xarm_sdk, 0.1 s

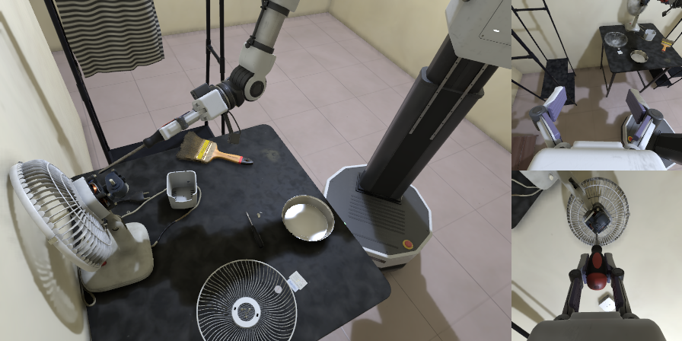R 645 -730 1054, 81 -54 -21, 52 53 67, 25. L 546 273 1194, 51 -69 -51, -81 -58 -2, 96. Camera 1068 -445 1533, -63 -12 -77, -30 95 10
right.set_servo_cartesian([645.0, -730.2, 1054.1, 107.4, 45.7, 69.0])
right.set_gripper_position(221)
left.set_servo_cartesian([545.7, 272.8, 1194.0, -177.7, -59.2, -56.2])
left.set_gripper_position(850)

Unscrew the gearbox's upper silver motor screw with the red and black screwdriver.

right.set_servo_cartesian([645.8, -729.0, 1053.6, 102.5, 17.3, 59.7])
right.set_gripper_position(6)
left.set_servo_cartesian([545.8, 272.9, 1194.0, -177.7, -59.2, -56.2])
